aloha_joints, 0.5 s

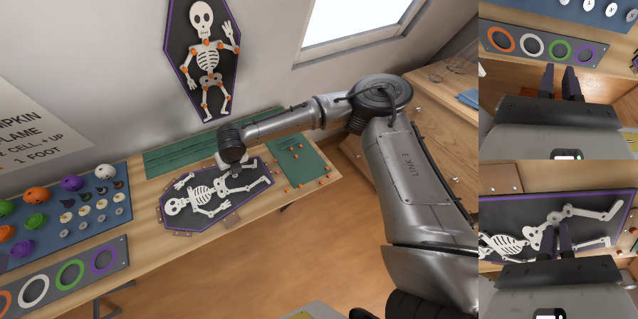R joints 96 28 -109 110 86 -72 78, 474 -80 63, 7 0 -100, 7 -100 1, 9. L joints 119 92 -110 120 94 -98 34, 358 481 179, 0 0 -100, 9 -100 0, 18. Torso joints 228. Camera 222 -21 580, 46 -16 -87, -32 -95 0
[2.079, 1.601, -1.927, 2.099, 1.635, -1.709, 0.600, 0.19, 1.677, 0.483, -1.907, 1.916, 1.496, -1.263, 1.367, 0.09, 0.228]

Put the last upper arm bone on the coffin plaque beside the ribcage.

[2.079, 1.601, -1.927, 2.101, 1.636, -1.708, 0.602, 0.19, 1.628, 0.122, -1.840, 1.612, 1.547, -1.324, 1.777, 0.00, 0.228]
